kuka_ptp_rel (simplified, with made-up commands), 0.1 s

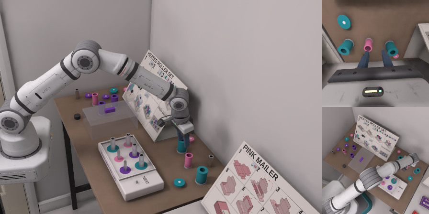R joints 12 43 79 7 49 -33, 723 -114 124, 18 6 -98, -30 95 1, 37. Torso joints 524. Base. Camera 349 -1252 1085, 19 81 -56, 98 -19 5

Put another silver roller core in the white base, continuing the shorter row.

PTP_REL {A1 0.26, A2 3.78, A3 -6.27, A4 0.28, A5 1.96, A6 -0.14}
